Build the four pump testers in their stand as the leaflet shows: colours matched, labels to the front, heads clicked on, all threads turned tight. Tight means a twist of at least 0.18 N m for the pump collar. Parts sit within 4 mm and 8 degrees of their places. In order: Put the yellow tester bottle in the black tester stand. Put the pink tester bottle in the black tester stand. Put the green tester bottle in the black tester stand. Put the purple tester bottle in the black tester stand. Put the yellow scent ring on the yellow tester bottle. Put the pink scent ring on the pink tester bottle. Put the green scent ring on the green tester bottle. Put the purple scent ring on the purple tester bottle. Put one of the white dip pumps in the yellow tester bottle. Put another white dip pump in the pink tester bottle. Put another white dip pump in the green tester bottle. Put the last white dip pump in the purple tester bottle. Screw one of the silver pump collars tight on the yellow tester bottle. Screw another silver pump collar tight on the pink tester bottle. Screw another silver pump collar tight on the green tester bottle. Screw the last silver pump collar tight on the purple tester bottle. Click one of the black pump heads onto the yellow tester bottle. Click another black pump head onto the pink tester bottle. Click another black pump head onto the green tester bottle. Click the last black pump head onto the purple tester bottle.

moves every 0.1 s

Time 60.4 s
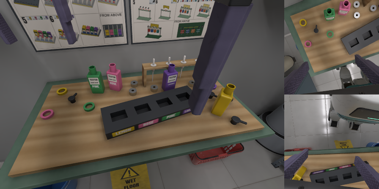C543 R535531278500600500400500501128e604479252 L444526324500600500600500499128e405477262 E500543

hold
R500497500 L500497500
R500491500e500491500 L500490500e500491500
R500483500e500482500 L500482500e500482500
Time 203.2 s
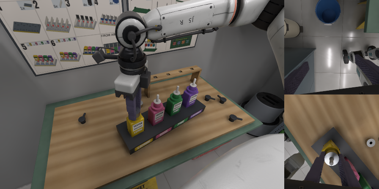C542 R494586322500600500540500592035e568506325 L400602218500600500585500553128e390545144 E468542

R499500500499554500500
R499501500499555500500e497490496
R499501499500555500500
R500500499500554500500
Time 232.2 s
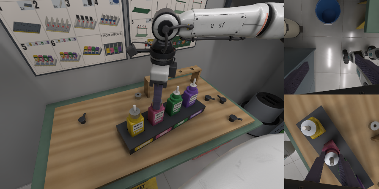C542 R514586334500600500530500595035e588515321 L400603218500600500585500553128e390545144 E468542

R499500501501551500500
R499500501501551500500e499494499
R500500501501552500500
R500500501501552500500
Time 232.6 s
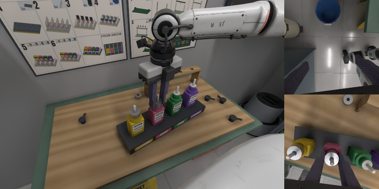C542 R514586334500600500589500546035e588513321 L400603218500600500585500553128e390545144 E468542

R500500501501552500500e500496498
R500500501501552500500
R500500500501552500500
R500500501501552500500e500494498
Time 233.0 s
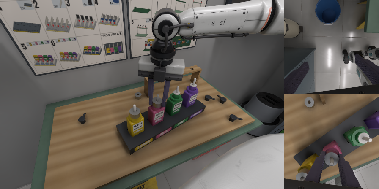C542 R514586334500600500596500471035e588512321 L400602218500600500585500553128e390545144 E468542

R500500501500550500500
R499500500500532500500
R499500500500512500500
hold
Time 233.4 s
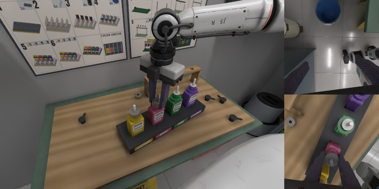C542 R514586334500600500573500431036e587510320 L400602218500600500585500553128e390545144 E468542

hold
R500500500500501501523
hold
hold
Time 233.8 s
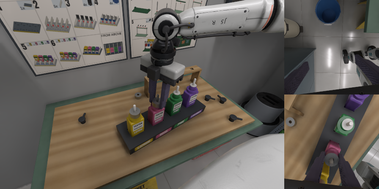C542 R514586334500600500572500431035e588510320 L400602218500600500585500553128e390545144 E468542

hold
R500500500500501500500
hold
hold
hold
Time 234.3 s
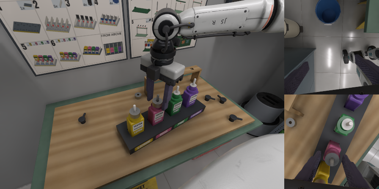C542 R514586334500600500571500430059e588510320 L400602218500600500585500553128e390545144 E468542

R500490500
R500477500
R499465500
R498459503e496483495
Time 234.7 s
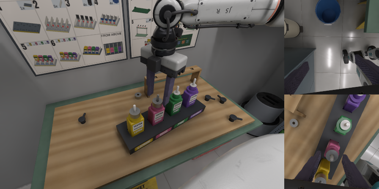C542 R514577334499600500571500430059e588508319 L400602218500600500585500553128e390545144 E468542

R494467515
R489482528
R484502538
R481516544
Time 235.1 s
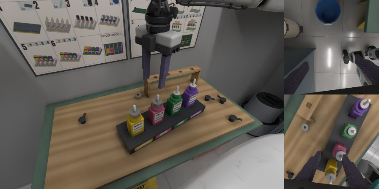C542 R510569345500600499571500430059e581504321 L400603218500600500585500553128e390545144 E468542

R481525545
R482530544
R483533542
R484534541
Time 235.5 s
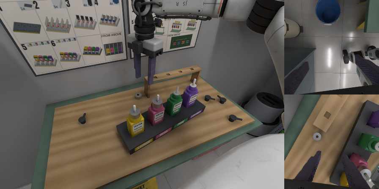C542 R502581364500600499571499430059e566509327 L400603218500600500585500553128e390545144 E468542

R485537538
R486541533
R490543523e476521506
R495542513
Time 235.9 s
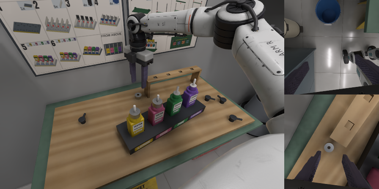C542 R496598378500600499571499430059e553519331 L400603218500600500585500553128e390545144 E468542

R499534505
R500524501
R500512500
R500504500
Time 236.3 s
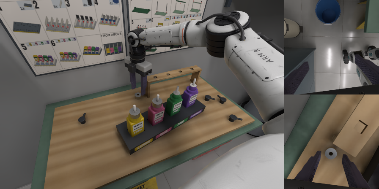C542 R496609379500600500571500430059e551524332 L400602218500600500585500553128e390545144 E468542

hold
R500500500
R500501500
R499508501
R499516501
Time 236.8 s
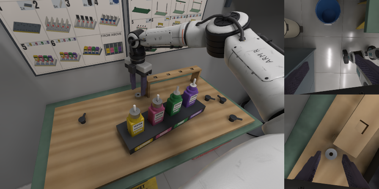C542 R496610379500600500571500430059e551525332 L400603218500600500585500553128e390545144 E468542

R499519500
R499517500
R500513500
R500510500
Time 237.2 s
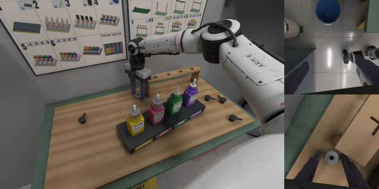C542 R495618379500600500571500430059e550529332 L400603218500600500585500553128e390545144 E468542

hold
hold
R500500500500500500462
hold
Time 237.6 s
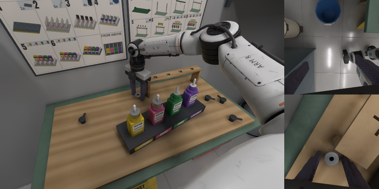C542 R495619379500600500571500430059e550529332 L400603218500600500585500553128e390545144 E468542

hold
hold
hold
hold
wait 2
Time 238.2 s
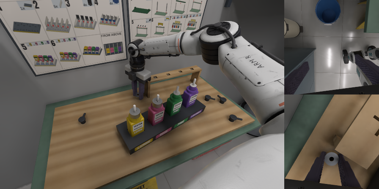C542 R495619379500600500571500430035e550529332 L400603218500600500585500553128e390545144 E468542

R500492500500499500500
R500484500500496500500
R500477500500492500500
R500473500500488500500
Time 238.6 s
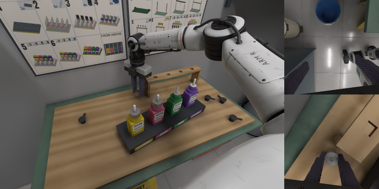C542 R495613379500600500576500435035e551526332 L400603218500600500585500553128e390545144 E468542

R500465500500484499500
R502460498500483499500
R509460492500483500500
R517463486499483500500
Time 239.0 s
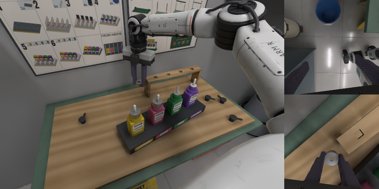C542 R498594377500600501591500459035e555519331 L400603218500600500585500553128e391545144 E468542

R523467481499483500500
R526472478499483500500e535483491
R528476476499483500500
R529478475499483499500
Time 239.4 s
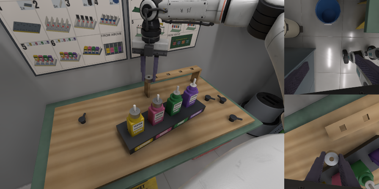C542 R510582367500600501599501484035e571512327 L400602218500600500585500553128e390545144 E468542

R530479475499483499500
R531480474499482499500
R531480473499482500500
R531481474498483500500
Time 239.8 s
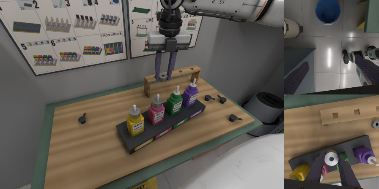C542 R523573356499600501599501511035e587511321 L400602218500600500585500553128e390545144 E468542

R531484474498483499500
R529490476499483499500
R521501482499484499500
R512511489499486499500
